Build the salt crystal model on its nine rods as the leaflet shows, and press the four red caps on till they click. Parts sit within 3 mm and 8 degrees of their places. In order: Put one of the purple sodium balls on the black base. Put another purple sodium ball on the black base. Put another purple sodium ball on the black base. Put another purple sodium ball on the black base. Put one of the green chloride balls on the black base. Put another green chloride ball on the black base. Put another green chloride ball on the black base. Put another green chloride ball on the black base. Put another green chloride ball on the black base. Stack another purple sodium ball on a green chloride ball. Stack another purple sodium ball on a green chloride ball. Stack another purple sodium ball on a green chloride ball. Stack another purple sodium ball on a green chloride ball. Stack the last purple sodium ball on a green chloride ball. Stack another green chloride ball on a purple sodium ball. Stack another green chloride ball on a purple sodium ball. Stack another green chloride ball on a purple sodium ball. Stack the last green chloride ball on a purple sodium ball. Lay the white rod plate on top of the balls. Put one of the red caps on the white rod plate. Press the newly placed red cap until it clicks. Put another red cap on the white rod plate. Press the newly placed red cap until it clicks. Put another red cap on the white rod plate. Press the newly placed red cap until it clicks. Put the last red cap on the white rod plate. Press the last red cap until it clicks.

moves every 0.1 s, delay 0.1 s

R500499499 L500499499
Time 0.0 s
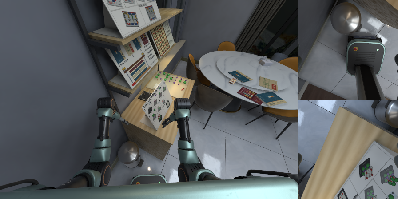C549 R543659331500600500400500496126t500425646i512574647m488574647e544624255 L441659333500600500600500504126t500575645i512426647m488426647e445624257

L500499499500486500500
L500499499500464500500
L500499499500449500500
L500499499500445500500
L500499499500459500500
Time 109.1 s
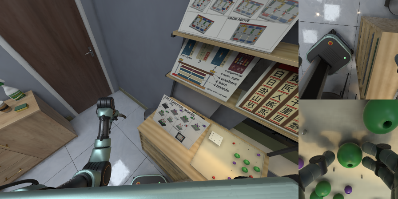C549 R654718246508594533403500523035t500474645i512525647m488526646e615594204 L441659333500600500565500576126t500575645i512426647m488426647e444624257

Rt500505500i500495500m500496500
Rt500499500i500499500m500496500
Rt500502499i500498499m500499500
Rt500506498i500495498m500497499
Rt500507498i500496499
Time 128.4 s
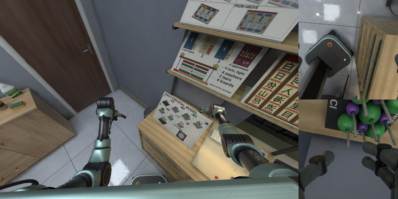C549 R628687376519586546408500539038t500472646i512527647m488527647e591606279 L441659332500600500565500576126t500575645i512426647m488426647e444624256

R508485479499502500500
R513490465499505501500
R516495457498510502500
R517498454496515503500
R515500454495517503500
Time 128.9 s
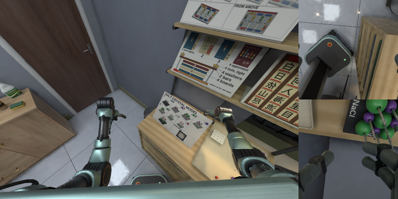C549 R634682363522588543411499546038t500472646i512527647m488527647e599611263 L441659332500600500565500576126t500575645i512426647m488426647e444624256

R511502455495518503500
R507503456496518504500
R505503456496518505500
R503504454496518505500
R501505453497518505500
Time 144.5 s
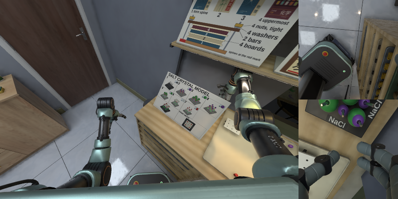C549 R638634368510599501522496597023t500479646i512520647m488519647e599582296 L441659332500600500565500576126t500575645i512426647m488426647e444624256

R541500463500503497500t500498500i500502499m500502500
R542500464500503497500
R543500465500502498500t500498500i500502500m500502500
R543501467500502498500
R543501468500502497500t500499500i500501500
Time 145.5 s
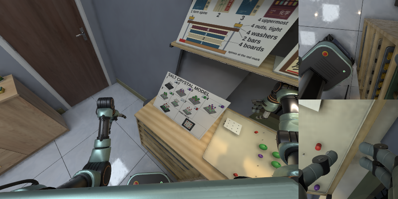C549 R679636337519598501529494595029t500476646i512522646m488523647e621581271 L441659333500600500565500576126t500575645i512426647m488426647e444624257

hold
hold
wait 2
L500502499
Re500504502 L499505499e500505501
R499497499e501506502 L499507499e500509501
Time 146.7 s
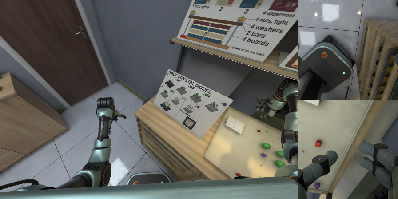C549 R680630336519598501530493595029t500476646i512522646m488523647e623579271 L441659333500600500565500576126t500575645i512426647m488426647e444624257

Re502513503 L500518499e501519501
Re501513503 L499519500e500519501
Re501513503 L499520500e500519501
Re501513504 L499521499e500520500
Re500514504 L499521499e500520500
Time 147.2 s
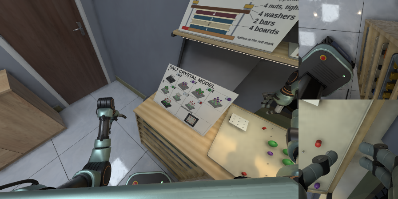C549 R680619336519598501530493595029t500476646i512522646m488523647e624575271 L441659333500600500565500576126t500575645i512426647m488426647e444624257

R499498498e500513505 L499521499e500520500
Re500514505 L499521499e500520501
Re499513506 L499519499e500520501
Re499513507 L500518499e500520501
Re498513507 L500517499e501520502
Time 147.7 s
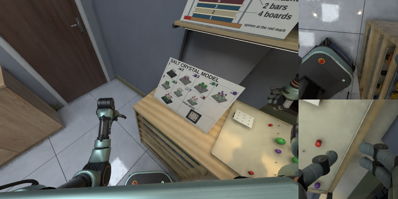C549 R680608336519598501530493595029t500476646i512522646m488523647e625571272 L441660333500600500565500576126t500575645i512426647m488426647e444624256

Re498513508 L499516499e500520502
Re498511507 L499514500e500517502
R498500499e498509506 L499512500e500513501
Re498506505 L500509499e500509501
L500507499e500507500
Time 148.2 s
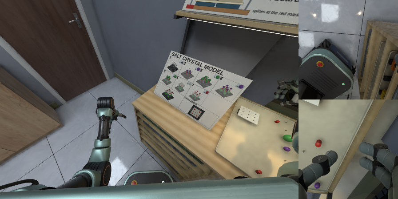C549 R680598336519598501530493595029t500476646i512522646m488523647e625568275 L441658333500600500565500576126t500575645i512426647m488426647e444624257

L499505499e500505500
L499503499
hold
hold
R505500494t500499500i500501500
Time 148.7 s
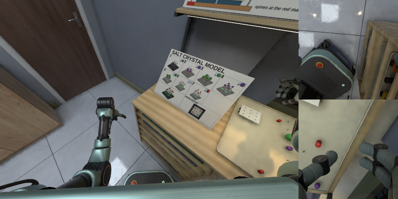C549 R680596336519598501530493595029t500476646i512522646m488523647e625567276 L441659333500600500565500576126t500575645i512426647m488426647e444624257

R512500489499501499500i500502500m500501500
R520501483t500499500
R526503478500502498500t500498500m500502500
R534505470500502497500i500501500
R538507466500502497500t500498500i500502500m500502500
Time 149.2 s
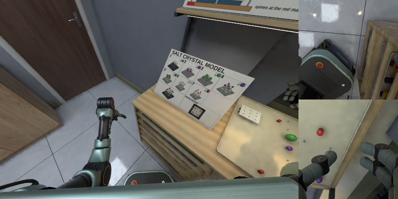C549 R688597330521598500531494595032t500475646i512524646m488524647e627565273 L441659333500600500565500576126t500575645i512426647m488426647e444624257

R538509462501502497500
R536511461501502497500
R533513460500502497500
R530515459500502497500
R526515461500502498500
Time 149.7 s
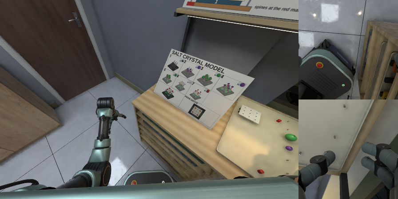C549 R709604310525597499535492593036t500473646i512526646m488526647e633561262 L441659333500600500565500576126t500575645i512426647m488426647e444624257

R522514465
R515511476500500499500
R509509484500500499500
R504504492
R500500496
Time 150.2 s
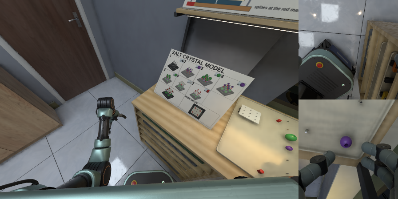C549 R720611295527596498536491593036t500473646i512526646m488526647e635559256 L441659333500600500565500576126t500575645i512426647m488426647e444624257

hold
hold
hold
hold
R497503500
R496508500t500503500i500497500m500497500
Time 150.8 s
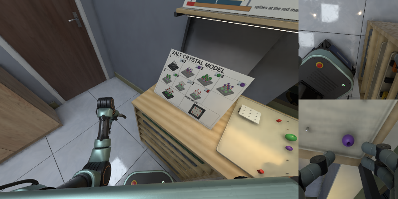C549 R720612294527596498536491593036t500473646i512526646m488526647e635559256 L441659333500600500565500576126t500575645i512426647m488426647e444624257

R497511500t500504499i500498500m500497499
R498511499t500504500i500497500m500496500
R498510499t500502500i500499500m500499500
R498508499t500504499i500497499m500497499
R498505499t500501500i500499500m500499500
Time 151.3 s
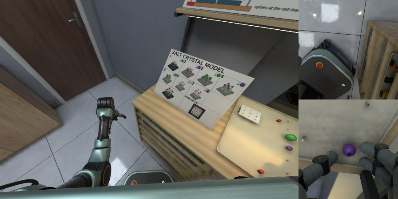C549 R720618294527596498536491593029t500477646i512523646m488522647e634561255 L441659333500600500565500576126t500575645i512426647m488426647e444624257

Rt500504499i500497500m500497500
Rt500500501i500498501m500499501
Rt500502500i500499500m500499500
Rt500504499i500498499m500497499
Rt500505500i500495500m500495500
hold
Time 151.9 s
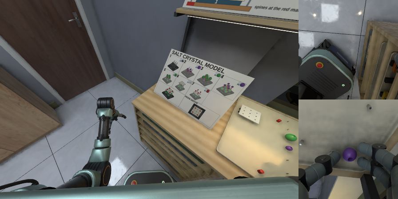C549 R719619294527596498536491593022t500481645i512520646m488520646e634562256 L441659333500600500565500576126t500575645i512426647m488426647e444624257

Rt500503501m500496501
R498498499t500504500i500495500m500495500
Rt500501500i500495500m500494500
Rt500499500i500495500m500499500
Rt500504498i500499499m500497498
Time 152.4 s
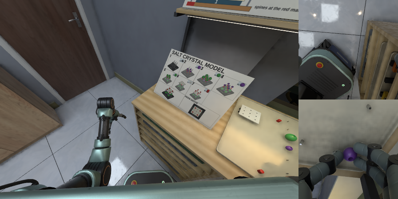C549 R719619294527596498536491593012t500485646i512515647m488514647e634562256 L441659333500600500565500576126t500575645i512426647m488426647e444624257

Rt500507498i500499499m500497498
hold
Ri500497499m500496499
hold
hold
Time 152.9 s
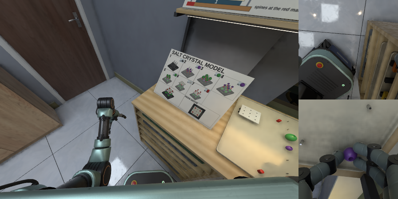C549 R719619294527596498536491593011t500486646i512515647m488514647e634562256 L441659333500600500565500576126t500575645i512426647m488426647e444624257

R499496499
R499494499
R498492499
R498490499
R498483499
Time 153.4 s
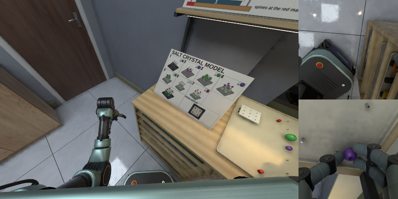C549 R719618295527596498536491593011t500486646i512514647m488514647e634561256 L441659333500600500565500576126t500575645i512426647m488426647e444624257

R497475501
R491475511
R484478523500499500500
R477484535500497500500
R472488541500495500500
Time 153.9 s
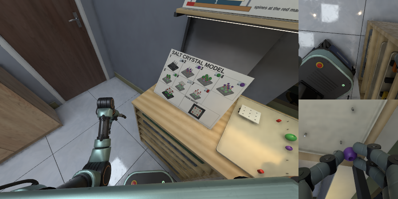C549 R716607300527596499535491593011t500486646i512514647m488514647e634559257 L441659333500600500565500576126t500575645i512426647m488426647e444624257

R469490544500492500500
R467490543500490500500
R465491540500490500500
R462491537500489500500
R460490535500489500500
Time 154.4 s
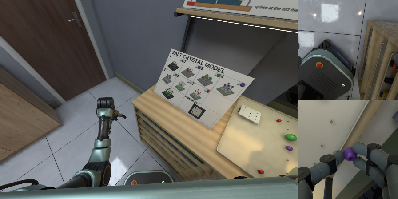C549 R700602324527596502521492597011t500486646i512514647m488514647e630564267 L441659333500600500565500576126t500575645i512426647m488426647e444624257

R459490532501490500500
R461491528501491500500
R466493521500492500500
R475494515500494501500
R483496509500496501500
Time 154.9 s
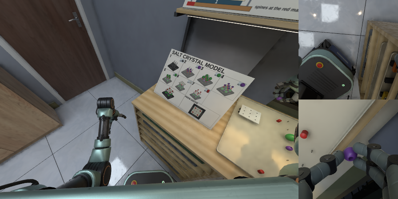C549 R680598341527596508503491600011t500486646i512514647m488514647e625570273 L441659333500600500565500576126t500575645i512426647m488426647e444624257

R491497504
hold
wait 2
R499499499
L499498500
L499496499
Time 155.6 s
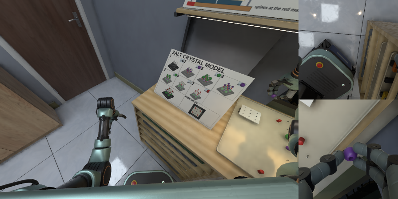C549 R676597343526596508500491600011t500486646i512514647m488514647e624571274 L441659333500600500565500576126t500575645i512426647m488426647e444624257

Re500497499 L500495499e500495501
Re501495498 L500493499e500492500
Re500494497 L499491499e500490501
L499490499e500490501
R499499499e500493497 L499488500e500488501
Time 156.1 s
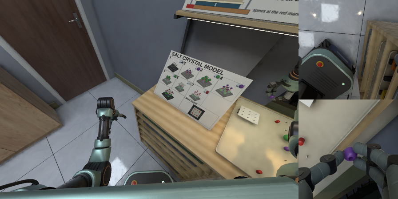C549 R676600344526596508500491600011t500486646i512514647m488514647e624572274 L441659333500600500565500576126t500575645i512426647m488426647e444624257

Re499492497 L500486500e500486501
Re499491496 L500484499e500484501
Re499490496 L499483499e500483501
Re500489497 L499483499e500482501
Re499488497 L499482499e500481501
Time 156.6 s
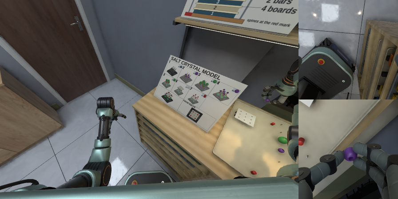C549 R676607343526596508500491600011t500486646i512514647m488514647e624575271 L441658333500600500565500576126t500575645i512426647m488426647e444624257

Re498487497 L499480499e500480501
Re498487498 L499479499e500480501
Re498487498 L500478499e500479501
Re497487498 L500477499e500479501
Re497487499 L499476499e500479502
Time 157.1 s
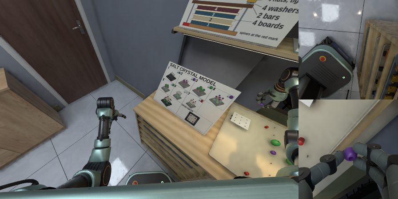C549 R676618343526596508500491600011t500486646i512514647m488514647e624578270 L441658333500600500565500576126t500575645i512426647m488426647e444624257

Re497487500 L499477500e500479502
Re496487500 L499477500e500479502
Re496487500 L499477499e500479502
Re496487501 L499478499e500479501
Re495487501 L499479499e500479501
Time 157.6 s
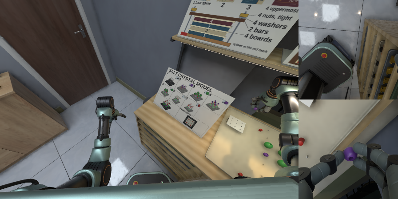C549 R676629343526596508500491600011t500486646i512514647m488514647e622582269 L441657333500600500565500576126t500575645i512426647m488426647e444623257

Re495486502 L500479499e500479501
Re495486502 L500479499e500479501
Re494486503 L499479499e500479501
Re494486503 L499480499e500479501
Re494486504 L499481499e500480500
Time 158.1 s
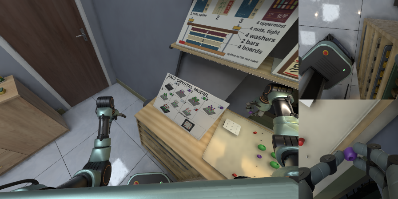C549 R675641343526596508500491600011t500486646i512514647m488514647e620585269 L441657333500600500565500576126t500575645i512426647m488426647e444623257

Re494486504 L499482499e500480500
Re494485505 L499483499e500480500
R499498499e494485505 L499485499e500481500
Re495488505 L499487499e501484501
R499497499e496490504 L499488499e500487501
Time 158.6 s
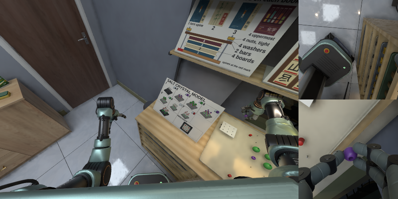C549 R675651343526596508500491600011t500486646i512514647m488514647e617588271 L441658333500600500565500576126t500575645i512426647m488426647e444624257

Re497492504 L499490499e500490501
Re497493504 L499491499e500492501
L500493499e500493501
L500495499e500495501
L499496499
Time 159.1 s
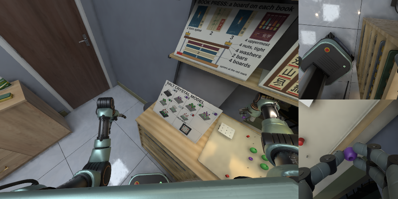C549 R675656343526596508500491600011t500486646i512514647m488514647e616589273 L441659333500600500565500576126t500575645i512426647m488426647e444624257

hold
hold
L499499499
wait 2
R493496502501498499500
R486494507501497499500
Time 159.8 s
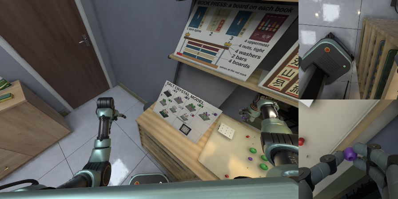C549 R675657343526596508500491600011t500486646i512514647m488514647e615589273 L441659333500600500565500576126t500575645i512426647m488426647e444624257

R477493512500495500500
R469492517500493500500
R460492523500491500500
R455492526500490500500
R454492529500490500500
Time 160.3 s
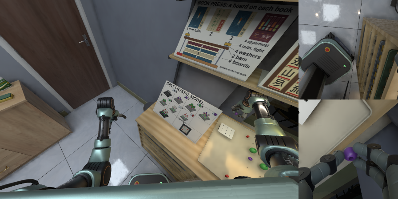C549 R662654352525596512488491599011t500486646i512514647m488514647e612593273 L441659333500600500565500576126t500575645i512426647m488426647e444624257

R454492530500489500500
R454493531500489501500
R455495531500489501500
R456496533500490500500
R457497533501492499500
